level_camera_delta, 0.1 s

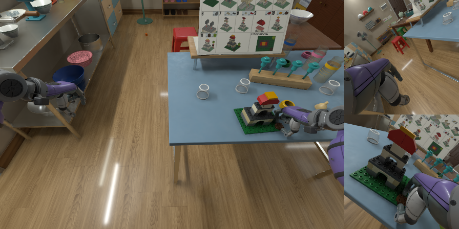R 428 514 340, -3 100 2, -12 -2 99, 15, tips 17 26 106, 17 67 107, 6 45 64, -10 43 56. L -340 421 361, 0 100 0, -26 0 -97, 27, tips 14 -18 124, 15 -76 125, 7 -43 74, -10 -41 66. Base. Head 0 52. Camera 1279, 0 79 62, 100 0 0

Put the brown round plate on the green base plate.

R500501500499500500485t500514495i502485494m500500500r500500500 L501500501500500500501t500500500i500500500m500500500r500500500 B500500500
